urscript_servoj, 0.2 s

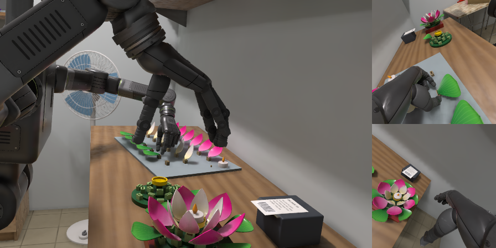R joints 128 100 -82 117 -87 94 -162, 329 -462 303, 0 0 -100, 100 0 0, 96, tips 15 -12 123, 21 106 124, 4 106 125, -13 107 122, -28 104 102. L joints 84 61 -91 76 128 -76 -67, 457 327 45, -25 -5 -97, -21 98 0, 16, tips 15 -25 124, 15 -69 125, 6 -44 75, -10 -40 66, -21 -39 60. Torso joints 245. Base. Camera 209 -941 425, 26 94 -21, 97 -25 6
servoj([2.2420, 1.7381, -1.4316, 2.0470, -1.5242, 1.6413, -2.8308]) # right
rq_move(0) # right
set_thumb([0.015, -0.012, 0.123]) # right
set_index([0.021, 0.106, 0.124]) # right
set_middle([0.004, 0.106, 0.125]) # right
set_ring([-0.013, 0.107, 0.122]) # right
set_little([-0.028, 0.104, 0.102]) # right
servoj([1.4665, 1.0690, -1.5823, 1.3278, 2.2273, -1.3276, -1.1615]) # left
rq_move(213) # left
set_thumb([0.015, -0.025, 0.124]) # left
set_index([0.015, -0.069, 0.125]) # left
set_middle([0.006, -0.044, 0.075]) # left
set_ring([-0.010, -0.040, 0.066]) # left
set_little([-0.021, -0.039, 0.060]) # left
set_torso([0.245])
set_base([0.000, 0.000, 0.0000])

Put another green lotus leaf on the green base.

servoj([1.4408, 1.0737, -1.5823, 1.3381, 2.2231, -1.3036, -1.1728]) # left
set_thumb([0.015, -0.025, 0.125]) # left
set_middle([0.006, -0.044, 0.074]) # left
